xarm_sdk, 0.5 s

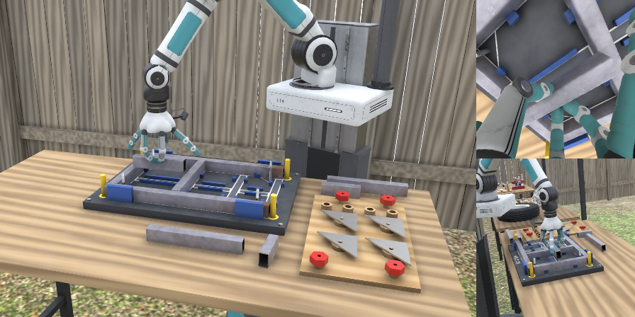R 475 -291 83, 0 0 -100, 92 39 0, 21, tips 0 -18 146, 112 -36 130, 9 17 145, -9 17 145, -111 -36 130. Base. Camera 1429 698 597, -76 -55 -35, -59 81 2
arm.set_servo_cartesian([475.1, -291.2, 83.3, 179.8, -0.1, 113.1])
arm.set_gripper_position(115)
arm.move_thumb(0.0, -17.7, 146.4)
arm.move_index(111.6, -36.1, 129.9)
arm.move_middle(9.0, 16.9, 144.8)
arm.move_ring(-9.1, 16.9, 145.4)
arm.move_little(-110.5, -35.9, 130.0)
base.move(0.0, 0.0, 0.0)

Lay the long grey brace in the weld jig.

arm.set_servo_cartesian([473.1, -291.0, 76.5, 180.6, -2.6, 112.8])
arm.set_gripper_position(35)
arm.move_thumb(0.0, 14.4, 122.7)
arm.move_index(111.9, -36.1, 129.6)
arm.move_middle(1.1, -7.9, 128.9)
arm.move_ring(-0.7, -9.8, 128.4)
arm.move_little(-111.7, -36.3, 128.9)
